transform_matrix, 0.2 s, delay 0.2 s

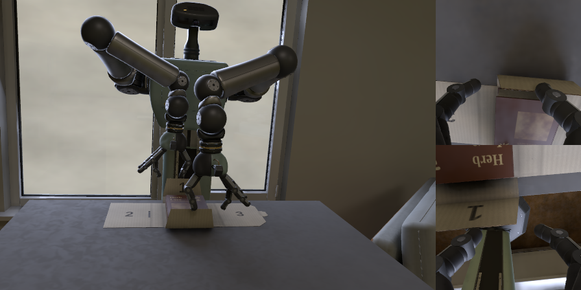R 333 -28 915, 1 -5 -100, 18 -98 5, 60, tips 0 -40 145, 23 101 130, 0 37 146, -23 101 130. L 598 112 913, 1 4 -100, 18 -98 -4, 62, tips 0 41 145, 23 -100 132, 0 -39 146, -23 -102 129. Base. Camera 1495 110 1255, -98 1 -19, 0 100 7
right matrix: 0.984 0.180 0.011 0.333 0.180 -0.982 -0.052 -0.028 0.001 0.053 -0.999 0.915; gripper: 0.060; thumb: 0.000 -0.040 0.145; index: 0.023 0.101 0.130; middle: 0.000 0.037 0.146; ring: -0.023 0.101 0.130
left matrix: 0.983 0.182 0.007 0.598 0.181 -0.983 0.040 0.112 0.014 -0.038 -0.999 0.913; gripper: 0.062; thumb: 0.000 0.041 0.145; index: 0.023 -0.100 0.132; middle: 0.000 -0.039 0.146; ring: -0.023 -0.102 0.129
base: 0.000 0.000 0.000

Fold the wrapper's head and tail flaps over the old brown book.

right matrix: 0.984 0.176 0.013 0.382 0.177 -0.983 -0.053 -0.025 0.003 0.055 -0.998 0.926; index: 0.023 0.103 0.129; middle: 0.000 0.038 0.146; ring: -0.023 0.103 0.129
left matrix: 0.984 0.179 0.001 0.548 0.179 -0.983 0.040 0.108 0.008 -0.039 -0.999 0.924; gripper: 0.064; thumb: 0.000 0.042 0.145; index: 0.023 -0.103 0.129; ring: -0.023 -0.103 0.130
